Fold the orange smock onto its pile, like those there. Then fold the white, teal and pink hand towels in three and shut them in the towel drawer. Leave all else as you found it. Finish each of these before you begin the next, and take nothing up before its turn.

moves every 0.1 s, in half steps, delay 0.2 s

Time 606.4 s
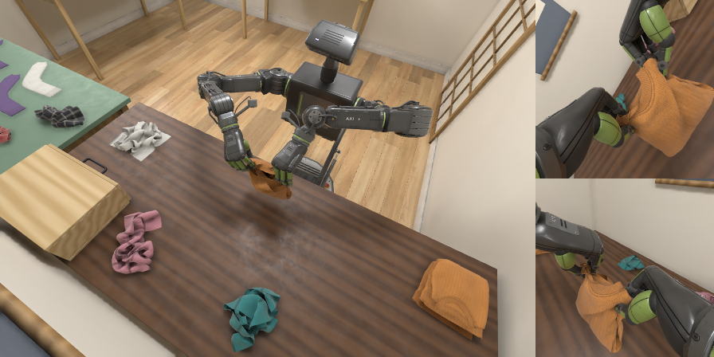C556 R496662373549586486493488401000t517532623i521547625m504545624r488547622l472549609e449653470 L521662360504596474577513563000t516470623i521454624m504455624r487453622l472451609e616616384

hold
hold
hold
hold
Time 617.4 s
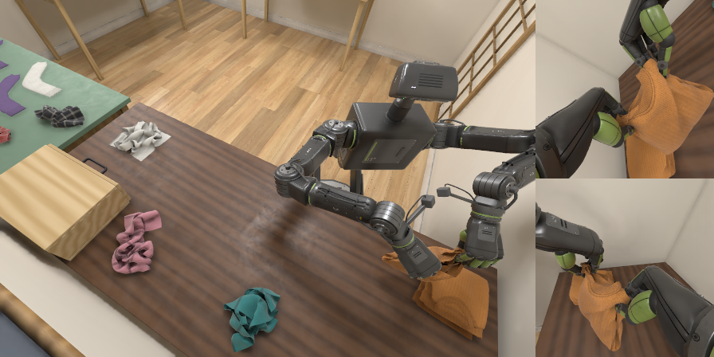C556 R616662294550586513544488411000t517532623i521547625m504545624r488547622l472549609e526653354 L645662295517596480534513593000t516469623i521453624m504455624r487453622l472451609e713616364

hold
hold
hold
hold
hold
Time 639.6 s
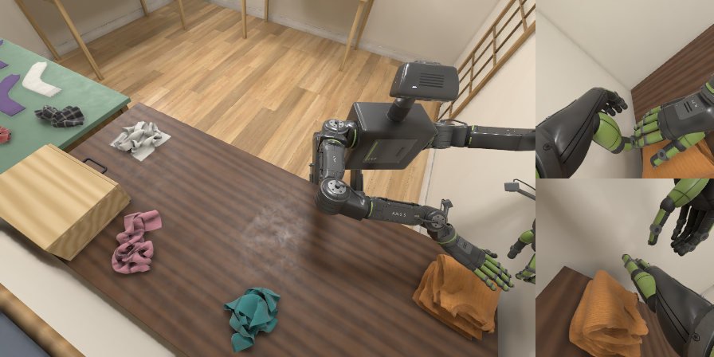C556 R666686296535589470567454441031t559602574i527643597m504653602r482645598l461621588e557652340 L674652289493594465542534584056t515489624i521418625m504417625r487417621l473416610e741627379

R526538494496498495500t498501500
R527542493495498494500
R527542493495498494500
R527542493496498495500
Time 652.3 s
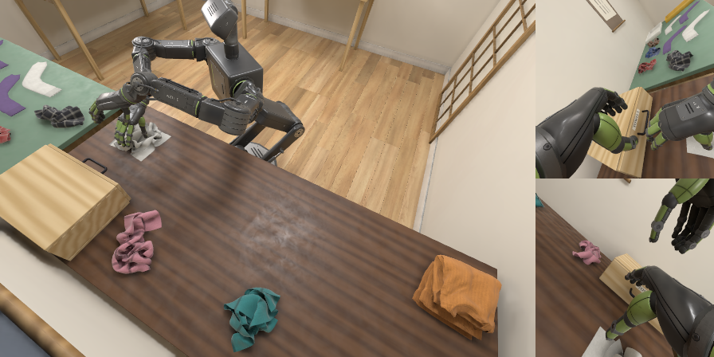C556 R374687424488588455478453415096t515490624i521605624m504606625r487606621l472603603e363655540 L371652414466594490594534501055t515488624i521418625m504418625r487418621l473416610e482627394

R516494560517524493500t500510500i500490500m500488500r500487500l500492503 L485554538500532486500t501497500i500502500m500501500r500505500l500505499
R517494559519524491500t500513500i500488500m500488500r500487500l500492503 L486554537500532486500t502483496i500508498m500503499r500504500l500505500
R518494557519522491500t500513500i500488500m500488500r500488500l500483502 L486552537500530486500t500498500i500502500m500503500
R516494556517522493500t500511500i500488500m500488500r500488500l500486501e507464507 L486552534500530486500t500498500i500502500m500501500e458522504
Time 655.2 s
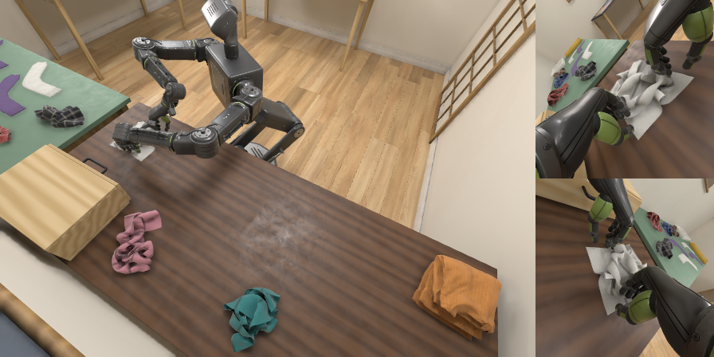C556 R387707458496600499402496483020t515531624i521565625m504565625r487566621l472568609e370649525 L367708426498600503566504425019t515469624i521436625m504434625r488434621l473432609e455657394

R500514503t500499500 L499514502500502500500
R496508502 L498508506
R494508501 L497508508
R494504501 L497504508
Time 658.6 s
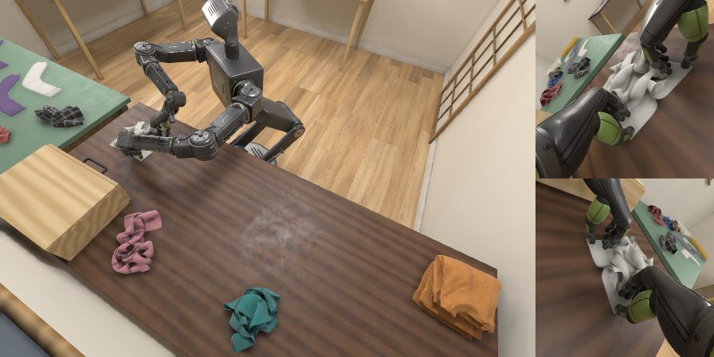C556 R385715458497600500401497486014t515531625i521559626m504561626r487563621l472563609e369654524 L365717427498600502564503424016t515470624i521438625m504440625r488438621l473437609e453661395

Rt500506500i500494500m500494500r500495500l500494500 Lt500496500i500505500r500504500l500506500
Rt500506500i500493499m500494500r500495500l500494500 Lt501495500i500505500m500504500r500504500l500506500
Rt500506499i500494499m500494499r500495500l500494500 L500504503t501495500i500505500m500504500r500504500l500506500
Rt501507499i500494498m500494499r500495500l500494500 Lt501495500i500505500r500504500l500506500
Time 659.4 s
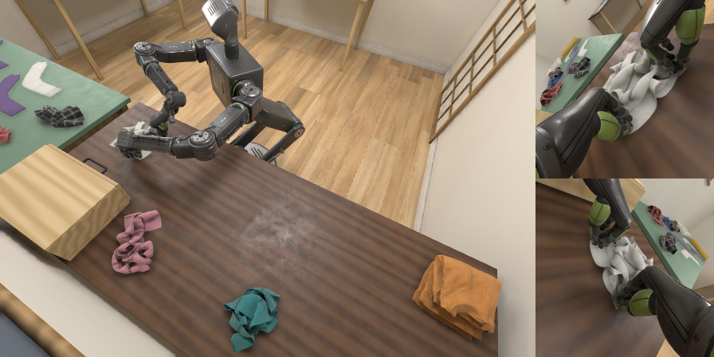C556 R385715458496600499401496486000t514540626i522550625m504550626r487551622l472549610e369654524 L365717427498600502564503424000t515462625i521448626m504448626r488447622l472450610e453661395

R500504503t504536483i497481492m501489494 L500506503t500492499
Rt507546473i497474487m502487492 L500506503i500502500m500501500
R499504502i497473486m501488493 Lt502480492i499510496m500505497
Lt505465482i497519491m501509494
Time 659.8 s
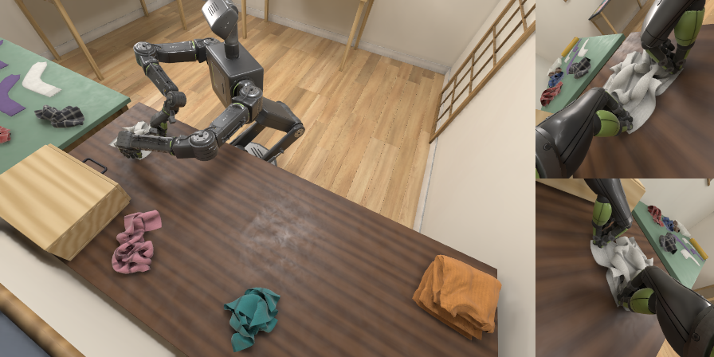C556 R385716458496600500401496486000t514547624i522551626m505546625r487547622l472549610e369654524 L365716427498600502564503424000t514460626i521450625m504452626r488452622l472451609e453661395

R500504503i496474486 L502504504t507456473i496525487m501512493
Lt507460475
hold
L502504501
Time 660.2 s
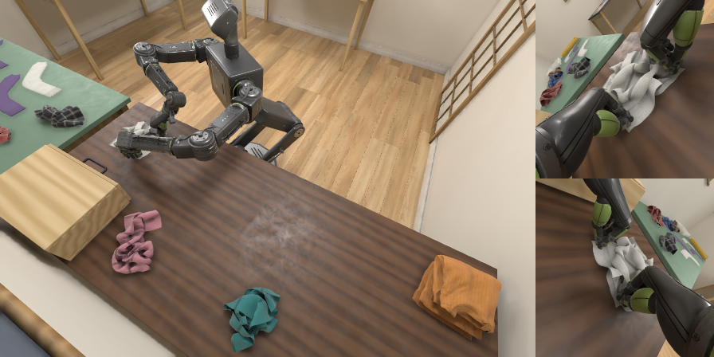C556 R385716458496600499401496486000t514549624i522550626m504546625r487547622l472549610e369654524 L365717427498600502564503423000t514452623i522451625m505454625r488453622l472451609e453662395

hold
L502506501
hold
R500506503
hold
hold
L502508501
hold
R500504503
L502506501
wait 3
R502506501
hold
hold
R500504503 L502508501
hold
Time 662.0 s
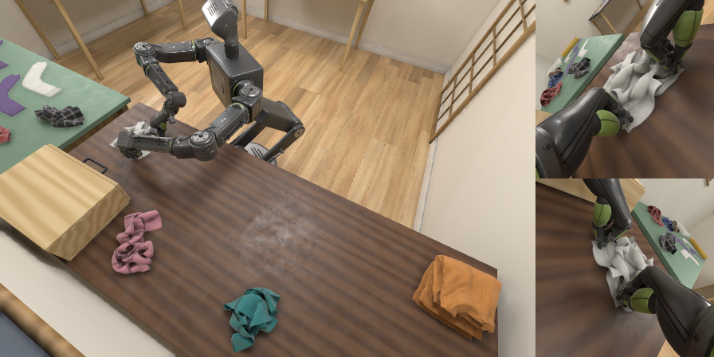C556 R385716458496600499401496486000t514549624i522550626m504546625r487547622l472549610e369654524 L365717427498600502564503424000t514452623i522451625m505454625r488453622l472451609e453662395

hold
L502506501
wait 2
R505492503 L502494497498496499500
R507480505500502500500 L503480495498494499500
R507470505500504500500 L503470495500494500500
R508468506 L505464496500494500500
R508468506498502499500 L505466496500494500500
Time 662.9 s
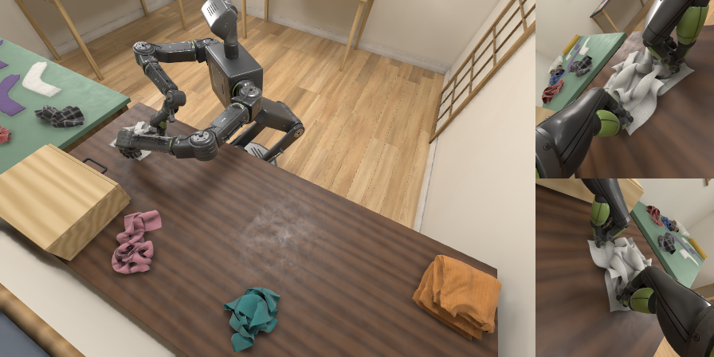C556 R385713458496600500401496487000t514549624i522550626m504546625r487547622l472549610e370652524 L365714426498600502567503426000t514452623i522451625m505454625r488453622l472451609e454660395

R507468507500504500500t501495501i499500500m500505501r500504500l500503500e506468502 L501468496500494500500
R507468507t501494501l500504500e510456500 L499468494500494500500t501505501i499499500m499496501r500496500l500496500
R509470509e509462501 L500468493502494501500
R509470511499500502500e507470505 L500468493t501504501
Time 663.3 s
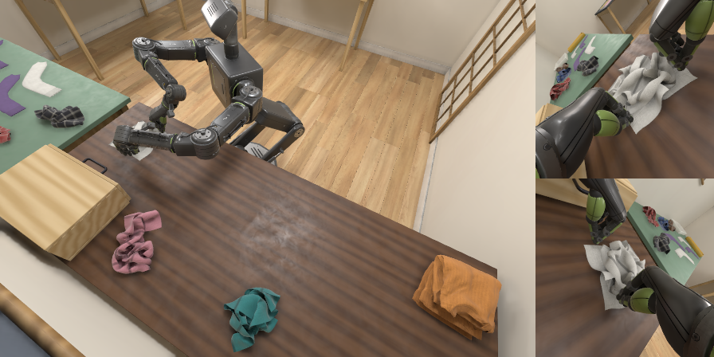C556 R387707459496600500401496489000t514547624i522552626m504547625r487548621l472550609e370648524 L365708424498600502570503428000t514452623i522451625m505454625r488453622l472451609e455658394

R511470513t501502499i499496498m500501500e508468506 L500470493502496501500t501488495i499509497m500501499
R511468513500500503500t500503498m500502500e514458505 L500468493502494501500t502484493i499511496m500502498
R509470511500500503500t500502499e512464504 L500468493502494501500t501491496i499507497m500500499
R510470510500500503500t500500499i500497499e508472506 L500470493500496503500t500499499i499503498m500498500
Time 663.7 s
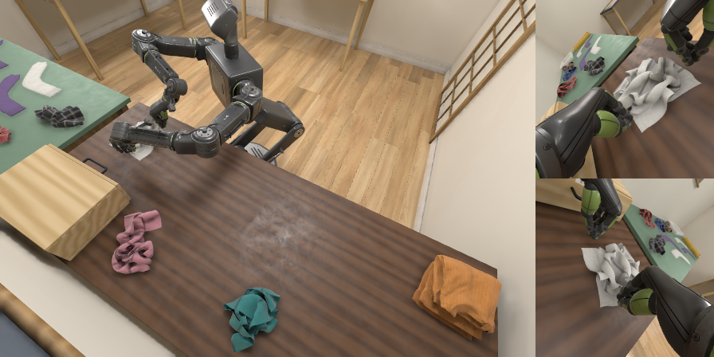C556 R389701461495600499401495489000t515545624i522552626m504548624r487551622l472553610e372640525 L365702422497600504572505431000t515454623i523448626m504452625r488449622l472447609e456655394

R509470511499500502500t500501499m499502501e510470507 L499472494500496503500t500503500i499501499m500498501
R506482509e508478506 L500482497t500501499i499503499
L500490500
hold
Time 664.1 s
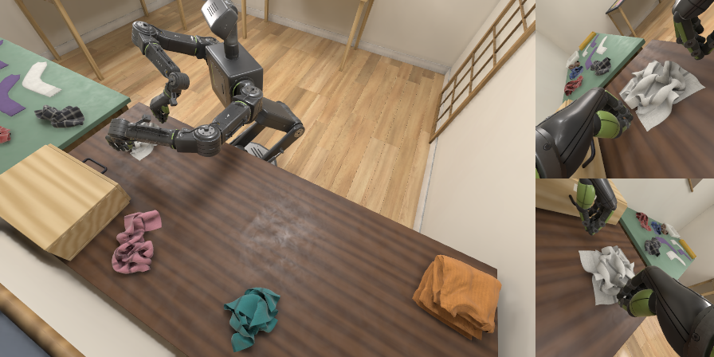C556 R391695463494600499401493489000t515545623i522553626m504548624r487551622l472553610e375633526 L365696420495600504575506434000t515454623i523447626m504451625r488449622l472447609e458653393

hold
Li500502500
Rt500501499 Lm499499501
hold
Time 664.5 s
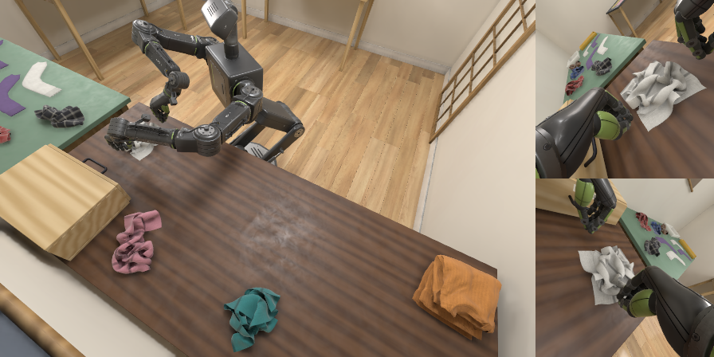C556 R391695463494600499401494489000t514545623i522552626m503549624r487551622l472553610e375632527 L365695420495600504575506434000t514455622i523448626m504451625r488449622l472447609e458652393

Ri500498499
R500498503
Lt500499500
Lm501500500
hold
R497506500500502503500t500499500i500500501m499502501r500502500l500501500 L501506506502506501500t500501500i500500499m501499500r499499500l500499501
R493518495501508506500t500492501i500506501m499508501r500507500l500506500 L500518510503516502500t500507501i500495500m500493500r499494500l499493501
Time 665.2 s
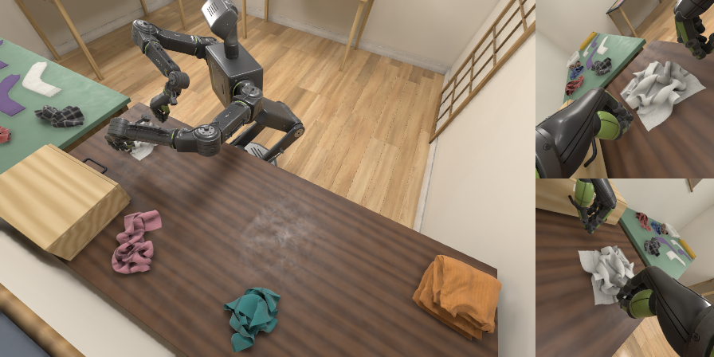C556 R391695463494600499401494489000t514544623i523552626m503550625r487551622l472553610e375632527 L365696420495600504575506434000t514456623i523448626m503450626r488449622l472447609e458652393

R491528491500512507500t500485501i500514502m500514502r500511500l500511500 L500528514505524503500t500515501i501485502m499490501r500489500l500489501
R490530490500512507500t500484501i500517501m501514500r501508499 L500530517507526505500t500517501i501485501m499487500l500488500
R490530490500514507500i499510500r500510500l500507500 L500530517507526505500t500512501i499490500m500490500r500490500e483526507
R490530490499514509500t500495500i499503498l501506500 L500528517505526506500t500505500l501495499
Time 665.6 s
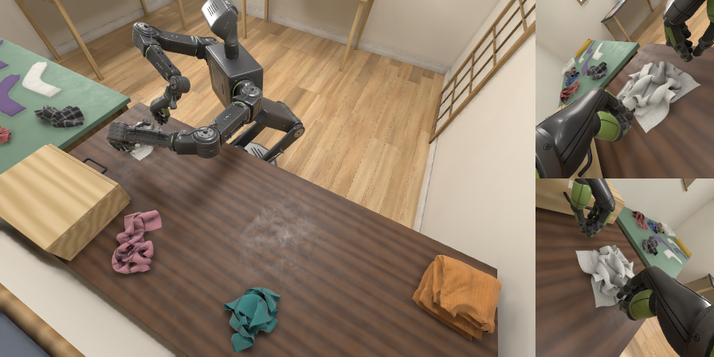C556 R389699461490599500401490495010t514535624i523561627m502559626r487558621l472560610e376635522 L365700422494600508566510425009t514465623i523440627m503442626r487441621l472439610e455658394

R490530490499512509500e501538474 L500528517505526506500
R490530490500512507500t501500500i500499499e495556477 L500530514505526503500t501500500i499500499r500499500
R492528494499510504500e493556483 L499528512503520502500l500499500
R497524498t501501501i499499500m501499500e494540491 L500522507t501499501i499501499m501500500
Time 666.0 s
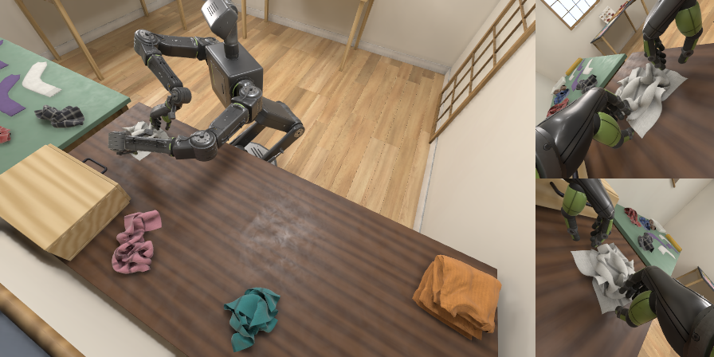C556 R386706459484599501401484505024t514527624i522566626m503566626r487566621l473567610e377643516 L365707426492599514549516414024t514472624i522433626m503434626r487434621l473433609e451664396

R500520503e495530497 L500518503
R502518504e494530498 L502518504500500500500
R500518503e494532498 L500518503
R499518502e497528498 L499518502
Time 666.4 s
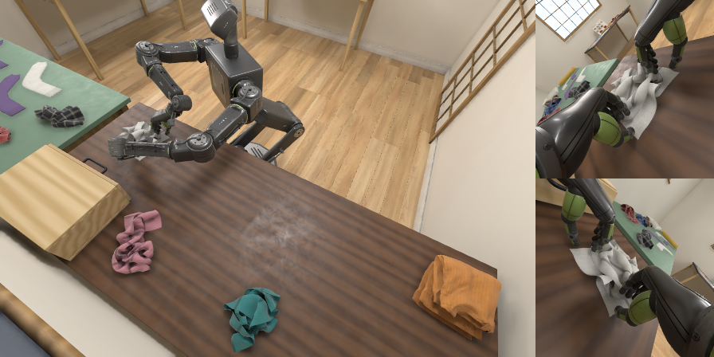C556 R385712458483598502402483508023t515528625i521566626m504565626r487566622l473568610e376650515 L364712427492599516543517412023t515472625i521434625m504434626r487434621l473432609e450667397

R499514502e498520499 L500514503
Re498514499 L500506503
hold
R500502503
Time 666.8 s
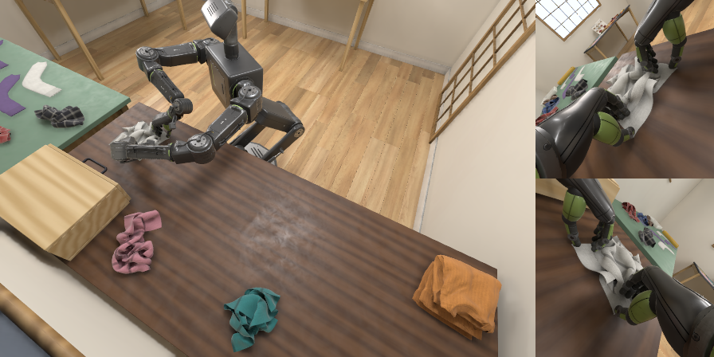C556 R385715458483598502402483508022t515529624i521566625m504565626r487566622l473568610e375655515 L364716427492598516543517412022t515471625i521434625m504434626r487434621l473432609e449668397

Lt500501500
Rt500499500
R499502502t500486500i500511500m500512500r500511500l500511500 L500500503t500514499i500489500m500489499r500489500l500489500
R496502502500500497500t500483500i500512500r500512500l500512500e497508505 L498500506498500499500t500517499i500488500r500488500
R495502504t500481500e495508507 L499502509497500498500t500518499i500490500m500490500l500490500
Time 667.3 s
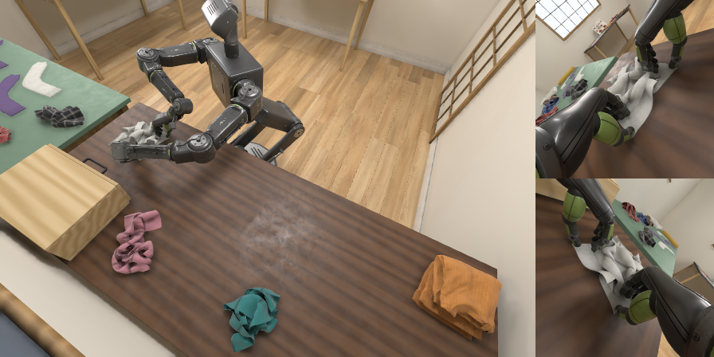C556 R385715458483598501402483508021t515529624i521566625m504565626r487566622l473568610e375655515 L364716427492598516543517412022t515471624i521434625m504434626r487434621l473432609e449668397

R495504504501500496500t501484500e494502508 L500502507495500497500t500514500
R496504502501500496500t500486500e497494505 L499502504494500498500t501511500
R496506502501500496500e499486504 L498504506494500498500t501508501
R496506502501498496500e499486504 L499504509t500505501
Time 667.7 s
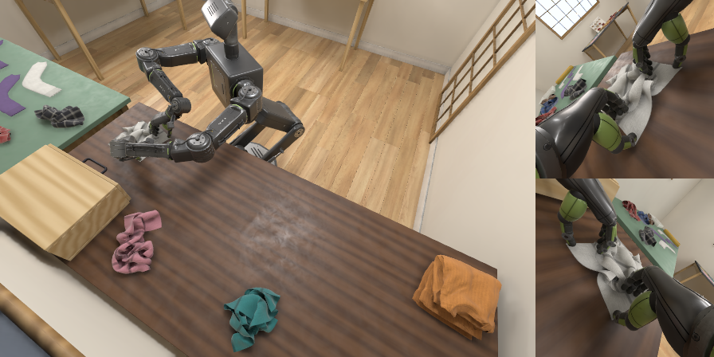C556 R384715458485599501402485508045t515517624i521577626m504577626r487578622l473579610e374655516 L364716428494599513543515411047t515485623i521423625m504423625r487422622l473421609e448667398

R496506502501498496500t501494500e499488504 L499504509497500498500t500496501i500502500m500501500r500506500l500506500
R495506504499500494500t500502501i500498500m500499500r500493500l500494500e499490504 L498504506497500498500t501485499i500506499m500503499
R495506504t501510500i500496499m500497499e498494506 L498506506497498498500t501476498i500510499m500505499
R496506502500500497500t501516499i500493499m500496499 L499504509497500498500t501477497i500509499m500506499r500503500l500502500
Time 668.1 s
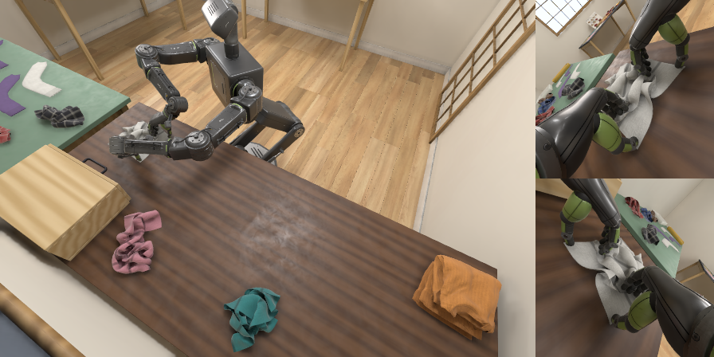C556 R383715458489599501401489508051t515511624i521577626m504577626r487578622l473580610e373652518 L363716429495599510544511411053t515491624i521423625m504423625r487423622l472421609e447666399

Rt501519498i500493499m500496499 L500502507498500499500t501489499r500504500l500504500
R498504503t501512499r500498500l500498500 Lt500498500i500503500m500505500r500507500l500506500
R499502504500500503500t500504500m500497500r500496500l500496500 Lt500503501m500504500r500507500l500507500
Rt500499501m500497500r500495500l500495500 Lt499505501l500505500
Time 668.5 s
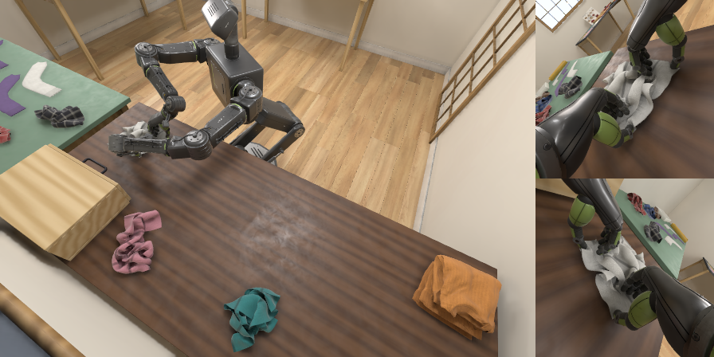C556 R382715458492600500401492508035t515523623i521571625m504573625r487571622l473574610e373652519 L363717430496600507544508411021t516467622i521433624m504429624r487429622l472427609e446666399

Rt500497501l500495500 Lt499505501m500502500r500504500l500504500
Rt500496501r500497500
Ri500500501r500498500l500498500 Lt500504502i500499501
Rt499496501m500499501 Ll500501500
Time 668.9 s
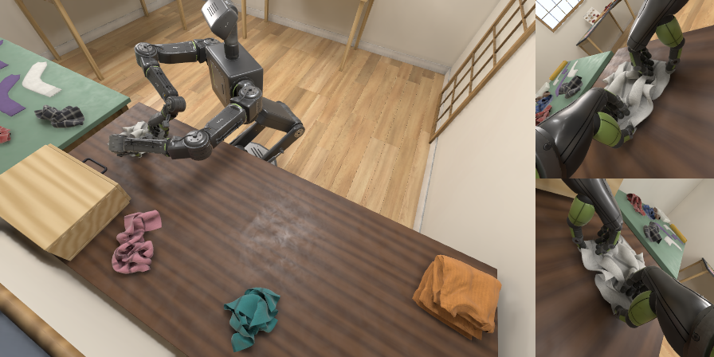C556 R382716458491600501401491508027t516527623i521569624m504569624r487566622l473568610e373652519 L363717430496600508544509411022t515471623i521435624m504433624r487437622l472435609e446666399

R502502501500500503500t499496501r500499500l500499500 L500498500502500501500t500504501r500501500
R504502501500498510500r500499500l500498500 L502500497509500504500t500503501i500501500m500501501r500502500l500502500
R508500503502496518500t499497501i500499500m500499500r500498500 L503500495514498508500m500502501
R509500501502494521500m500499500e514508478 L505500493517496510500
R509502501502494521500l500499500e510524480 L503500495517496510500i500501500r500501500l500501500
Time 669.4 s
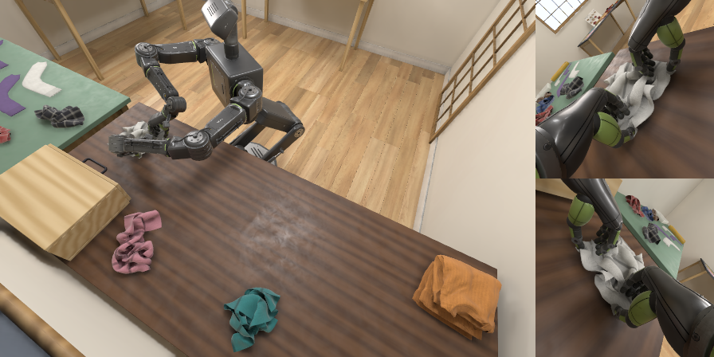C556 R382715458488599500401488508027t516526623i521569625m504569625r487565622l472567610e373651518 L362716430495599511544512411024t516472624i521434625m504434625r487438622l472436609e447667399

R509502501502496521500m500499500r500499500e510530480 L503500495519498508500t499502501i500502500m500501500r500501500l500502500
R509504504502496518500i500499500l500499500e507528483 L503502492519498508500r500502500
R515504506502498511500m500499500r500499500e508512486 L504502488m500501500
R519504508t499496501l500499500e509498487 L504502483t499502501i500501500m500502500r500502500l500501500
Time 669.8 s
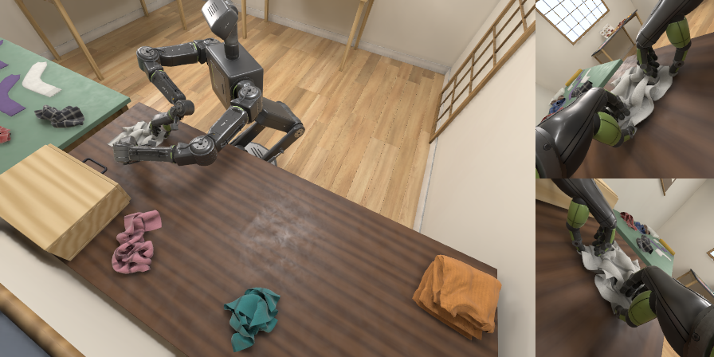C556 R383715458473596501404473504025t515528623i521568625m504568625r487563621l472565610e376654514 L363716429488597523545526415021t516471624i521435625m504435625r487440622l472438609e451672397

R522504511t499485502i500510500m500510500r500514500l499515500e511490488 L506502482i500501500l500501500
R523502509t499481502r500515500e510488490 L505502479i500502500l500502500
R523502509t499479502r500514500l500513499e510490490 L505502479t500503501m500502500r500502500
R523504509t499478501l501505499e510488490 L505502479i500502500l500502500
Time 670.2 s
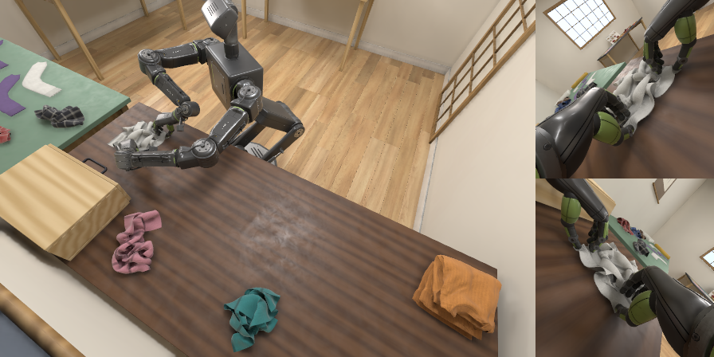C556 R386715459468595501405468504027t516529623i521572625m504571625r487568622l472571610e378654511 L364716425485595527545531416015t515467624i521437625m504437625r487442622l472440609e452673396

R523508509t499479501e511492488 L504502481t500503501
R525508510t498479500e516492484 L507502480t499503501m500502500r500501500
R525508510t498479501e516492484 L507500480t499503501i500501500r500501500l500501500
R523510509t497479500e511494488 L504500481t499503501i500501500l500501500
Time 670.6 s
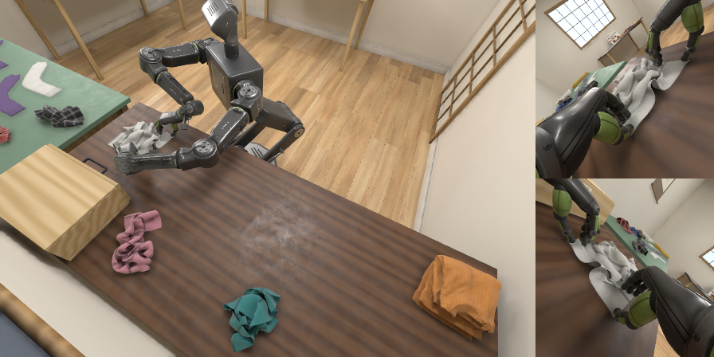C556 R390714460468595501405468504040t516522623i521577625m504577625r487578622l472580609e379652510 L364716421485595527545531416013t516466624i521439625m504439626r487444622l472442609e453673396

R515510506 L503500490i500502500r500502500l500502500
R508510506t497480500 Lt500502500m500501499
R505510506502498501500
Rt497480501 Li500501500m500502500
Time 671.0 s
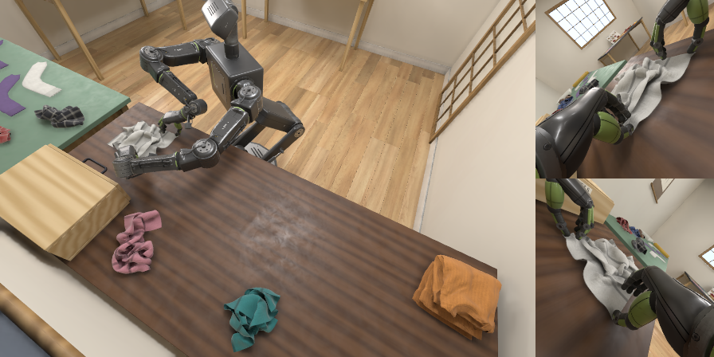C556 R394714461468595501405468504044t516518623i521577625m504577625r487578622l472580609e381650508 L365716417485595528545531416011t515466624i521440625m504440626r487446622l472444609e453673396

Lt500502501
R505512503
hold
R505514503503498500500t496480499 L499500502502500501500
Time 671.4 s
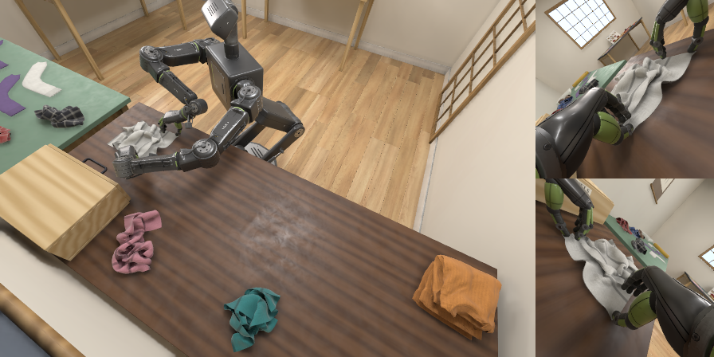C556 R394713461468595500405468504045t516517624i521577625m504577625r487578622l472580609e381649508 L365716417486595527545531416009t515465623i521441625m504442625r487447621l472444609e453673396

R503514502502498494500 L498498503503496502500t500507501i500495501m499495500r500493501l499494501
R500516503501496491500e489518509 L498496503505492503500t500514501i500486501m499486500r500487501l499486501
R500516503503496490500t497480499e483524513 L498496503507490505500t499518501i500482500m500486500r500477500l500481501
R502514504503496490500e489522509 L498496503507490505500t499517500i500486499m500485500
